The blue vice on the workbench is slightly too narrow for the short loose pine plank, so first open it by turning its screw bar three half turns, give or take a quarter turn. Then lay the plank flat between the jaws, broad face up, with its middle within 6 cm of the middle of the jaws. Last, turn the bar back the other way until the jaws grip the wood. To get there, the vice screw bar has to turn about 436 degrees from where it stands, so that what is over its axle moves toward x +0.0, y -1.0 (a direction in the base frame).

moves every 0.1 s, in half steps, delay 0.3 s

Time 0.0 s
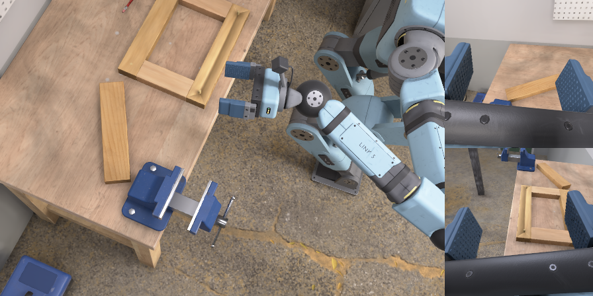C569 R571770534467508406408474530094e641848595 L521741372401507514516529594094e643760304

hold
R500506500 L500506500
R500520500e502520501 L500520500e500518500
R500536500e500536500 L500536500e500536500
R500544500e500544500 L499544502e500544500
R500540500e500542500 L500542500e500542500
R500530500e496534500 L500532500e500538500
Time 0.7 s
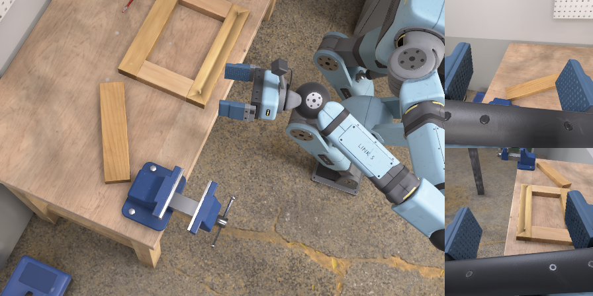C569 R571772534467508406408474530094e642850595 L521743372401507514515529594094e644762304

R500514500e496518500 L500514500e497520501
R500504500e499504502
hold
hold
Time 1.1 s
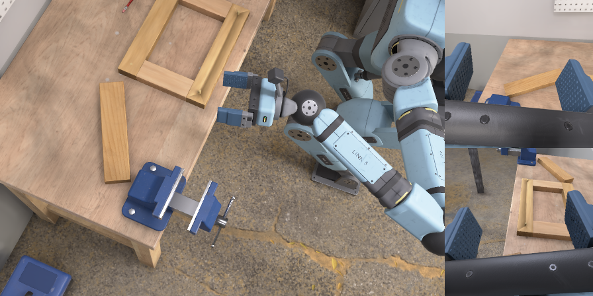C569 R571781534467508406408474530094e641859595 L521753372401507514516529594094e643771304

hold
L504516486504496493500
L509532470507492485500
L514544459510488480500
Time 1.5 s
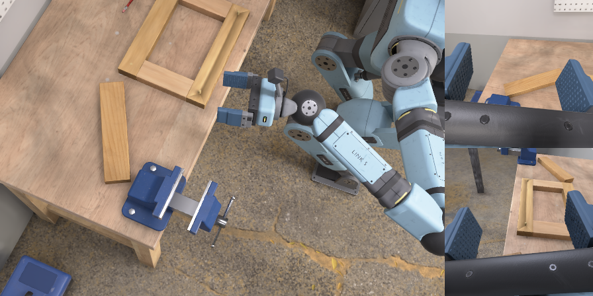C569 R571781534467508406408474530094e641860595 L521752372401507514516529594094e643772304

L515552453512486477500
L517558447513486472500e543476510
L519562443514484471500
L520564442515482472500
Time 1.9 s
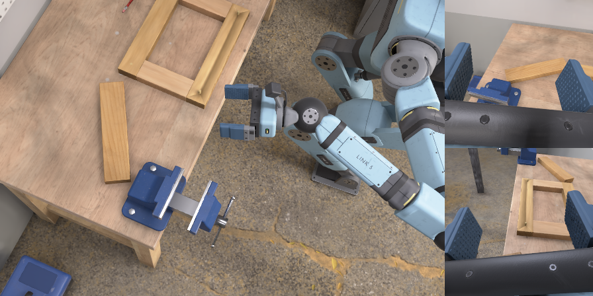C569 R571781534467508406408474530094e641860595 L523758366402516509513523596094e649769305

L520564442514482471500
L519566439514482471500e530476512
L520568437513482475500
L524572435511478486500
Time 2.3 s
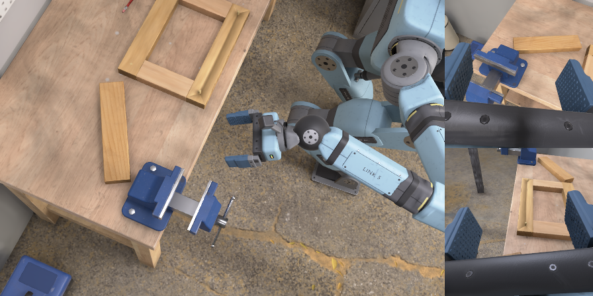C569 R571781534467508406408474530094e641860595 L527772354406535500505511599094e659763308

L524572435505474496500
L523564441501476503500e524532496
L519552451499480509500
L514540462499484509500
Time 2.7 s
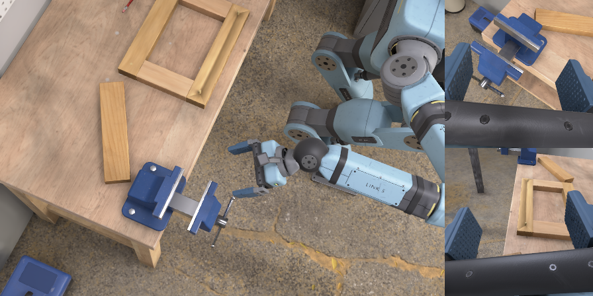C569 R571781534467508406408474530094e641860595 L532789338415551490488501599094e665760310

L510528473499488506500
L506516487
hold
L500500500500498500500
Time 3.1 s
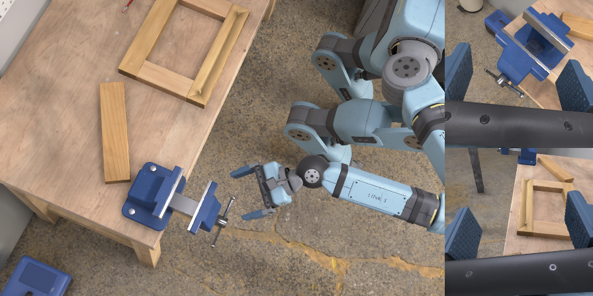C569 R571781534467508406408474530094e641860595 L536800328414546478475500597094e671767309

hold
hold
L502514497500510504460
L503528495500520512460
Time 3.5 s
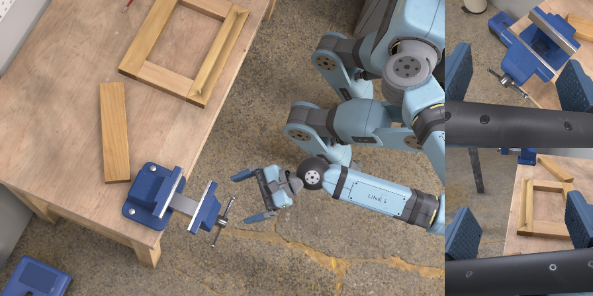C569 R571781534467508406408474530094e641860595 L537801327414545476473500596094e671769309

L504540493499526516460
L504546493500528519460
L507548493500530519460
L507550493500532519462
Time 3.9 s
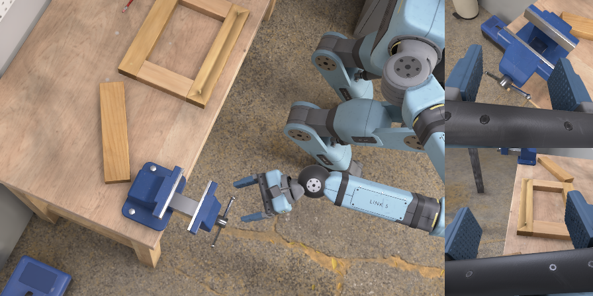C569 R571781534467508406408474530094e641860595 L537805327410540484482499598063e674772309

L506556494500532519500
L503564495500530519500
L498574499499526516500
L489576503501522513500
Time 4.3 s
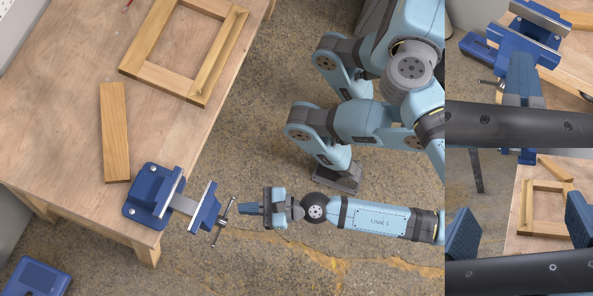C569 R571781534467508406408474530094e641860595 L538816325404526506506498600000e680783309

L469556511502514508500
L456534522500506504500
L471526539
L497532550
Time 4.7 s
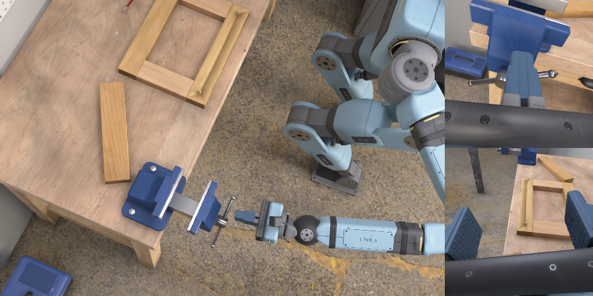C569 R571781534467508406408474530094e641860595 L537832325404515524524499597000e679799308

L515552547
L519574545
L509588515501502498500
L499590483e490538508
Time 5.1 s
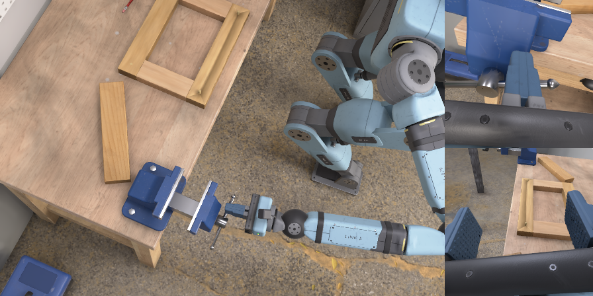C569 R572781534467508406408474530094e641860595 L532839333404513524525501597000e674811308

L487578449e476512497
L476556429
L470524415
L469490414
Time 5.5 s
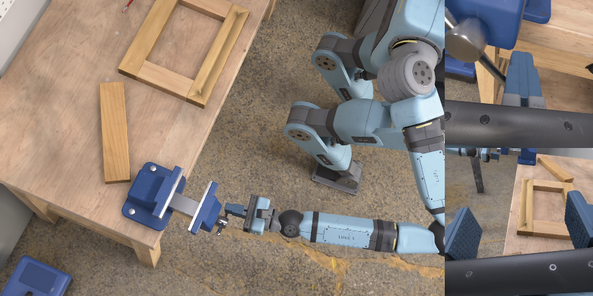C569 R572781534467508406408474530094e641860595 L533856334404513526526500597000e674825311

L470456420
L475434435
L486416470
L499406506
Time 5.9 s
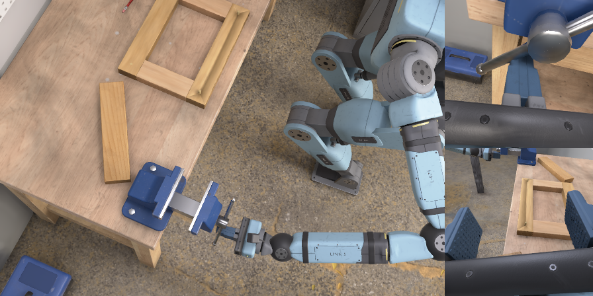C569 R572782534467508406408474530094e641860595 L528859321405513527527501596000e667820308

L510410537
L522430563
L531466578
L537498584
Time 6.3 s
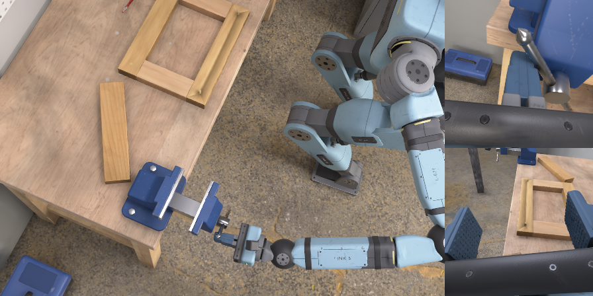C569 R571781534467508406408474530094e641860595 L526841314404514525526500597000e665807305

L538530583
L534554573
L523578538
L510594504
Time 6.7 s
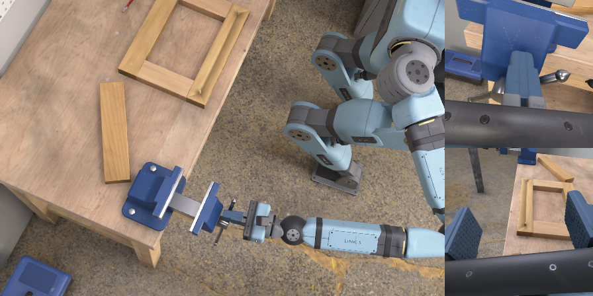C569 R571781533467509406408474530094e641860595 L531837327404515524524501597000e673808307

L499592476e488526504
L488574452e475506494
L481546443e470492488
L482528446e472486487
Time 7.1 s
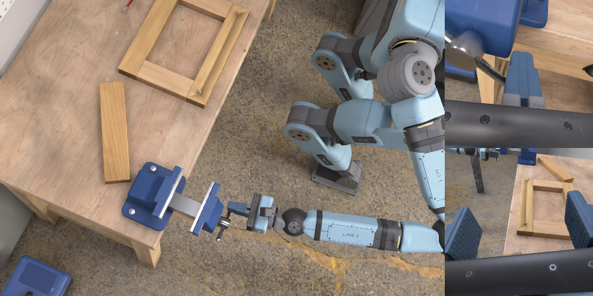C569 R571781534467508406408474530094e641860595 L535853335404513525525501597000e676824312

L488512466e484490492
hold
hold
hold
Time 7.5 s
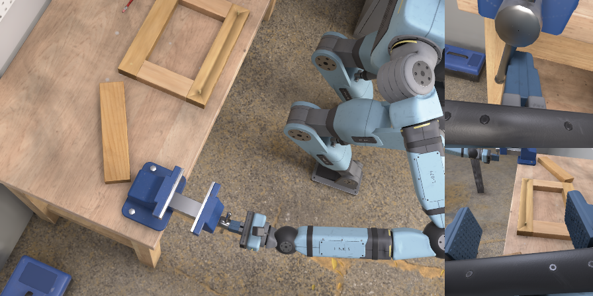C569 R572781534467508406408474530094e641860595 L531861325404513526526501596000e671824310

hold
hold
L520500491
L544496483500500500510
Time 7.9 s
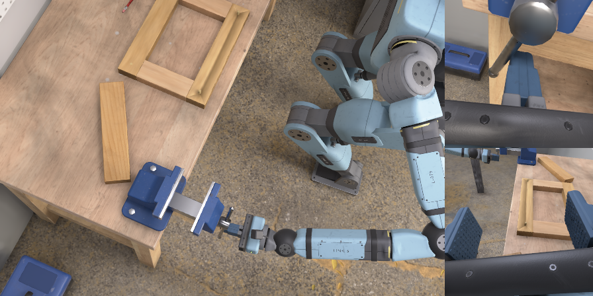C569 R571781534467508406408474530094e641860595 L531862324404514525526500597000e670824310

L557478481501494498508
L554458489502488497519
L533430507506482494500
L513410520507476493527
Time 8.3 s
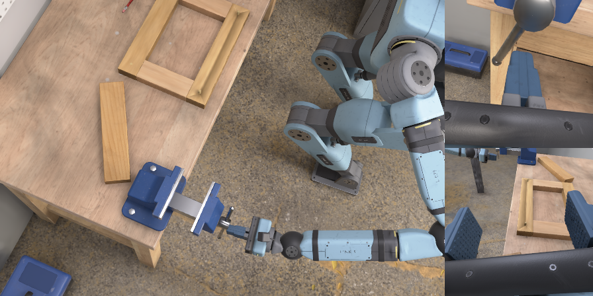C569 R571781534467508406408474530094e641860595 L537861321404514525525500597008e674822311

L504402528507472493500
L500402531507472493521
L487406536508470491500e488514497
L472414544508468491512e455532489
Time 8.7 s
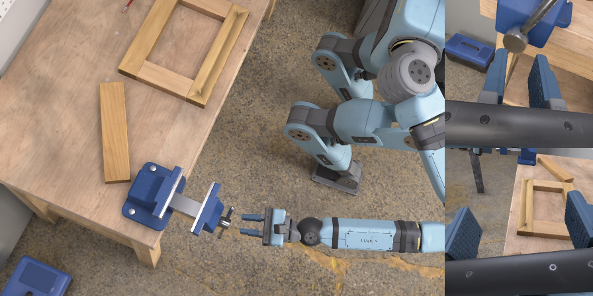C569 R571781534467508406408474530094e641860595 L543844323402518511510495599033e686816313

L455428552508468491500e415538477
L443440554508468491511e382534471
L430454555508470491500e355512468
L423466558507470493511e337484471
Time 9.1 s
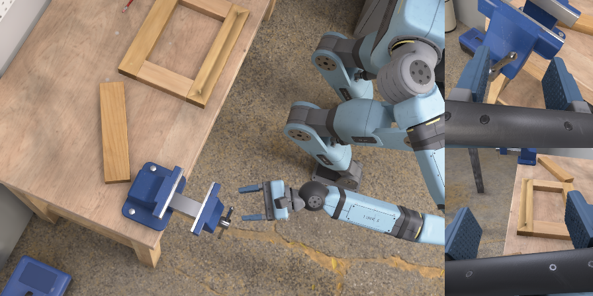C569 R571781534467508406408474530094e641860595 L539825332404525489486489598060e683818313

L422476560507470493500e329458480
L421480562507470493510e329440490
L423486563506470490500e328424508
L424492565506468490500e330410523
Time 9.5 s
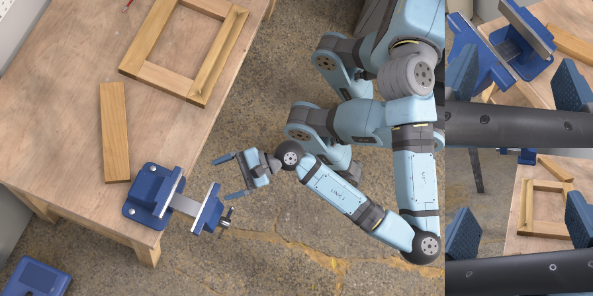C569 R571781534467508406408474530094e641860595 L526816343409531472466485593082e653820306

L424502568508468491500e338400540
L426510569509468489500
L430514570509466489500
L432522571509466489500
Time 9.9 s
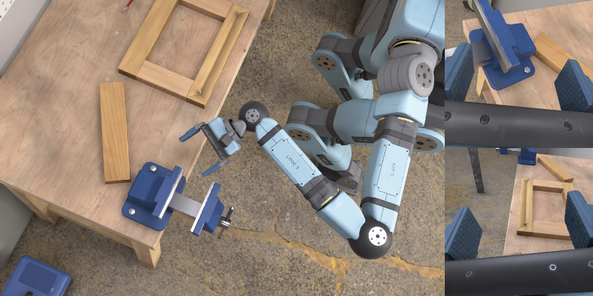C569 R571781534467508406408474530094e641860595 L509813357421539453444483581092e615804307

L434528572509466489500
L435534573509466489500e390450604
L437536571509468489500e402464608
L437534571511468490500e412482610
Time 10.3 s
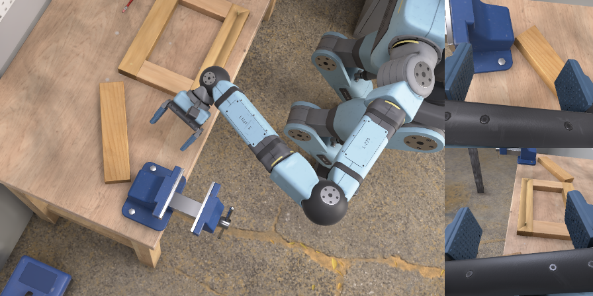C569 R571782534467508406408474530094e641860595 L491817374441549436422484560092e583784322

L438534572512466489500e419498614
L440534573510466488500e428506618
L437534574509466489500
L437534574510468492500
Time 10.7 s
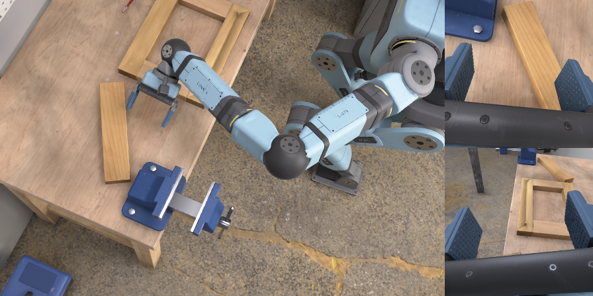C569 R571781534467508406408474530094e641860595 L477825390463558428408487536092e560776347

L439534571510468492500
L442532565508470491500
L453526556507476493500
L462522545506482494500
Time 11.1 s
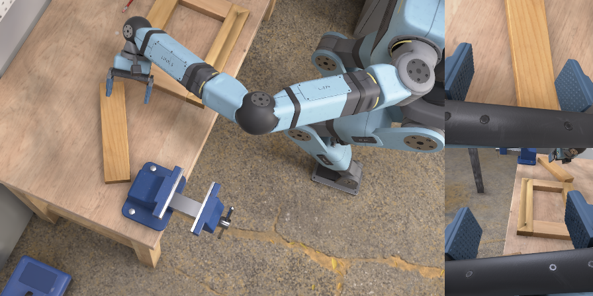C569 R571782534467508406408474530094e641860595 L463832407488566426401493510092e545780374

L471514531505486496500
L480510521504490498500
L487504509
hold
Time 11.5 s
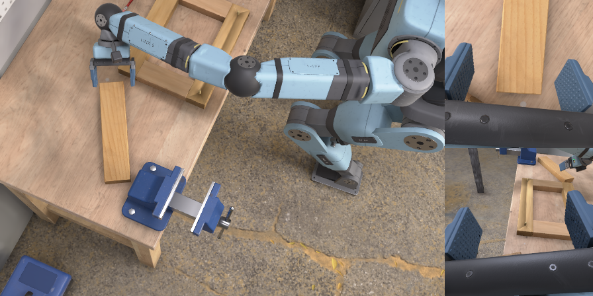C569 R571781534467508406408474530094e641860595 L454838419506570429400499491092e539790403

hold
hold
hold
hold
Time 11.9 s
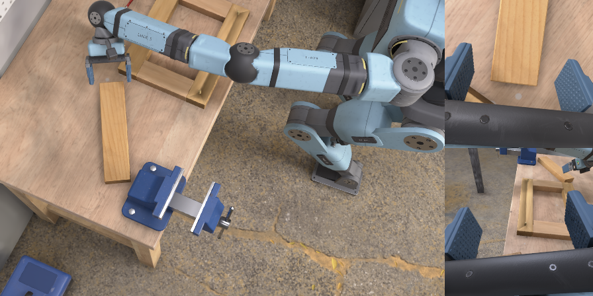C569 R571781534467508406408474530094e641860595 L452839421509571430401500488092e540794415

L499506490489500498500
L501514479480500497500
L502530471475500498500
L502538463473500497500
L502548466482500498500
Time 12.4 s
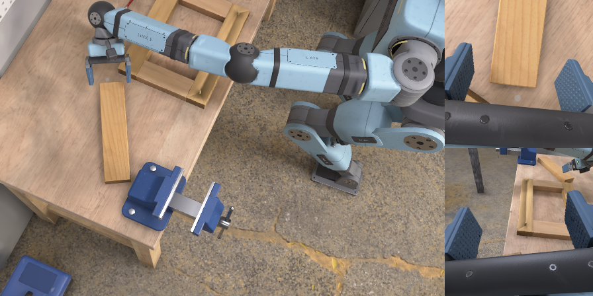C569 R571781534467508406408474530094e641860595 L452839419509569428401500488092e540795416

L503550473491500499500
L503544476
L502532485
L501516491
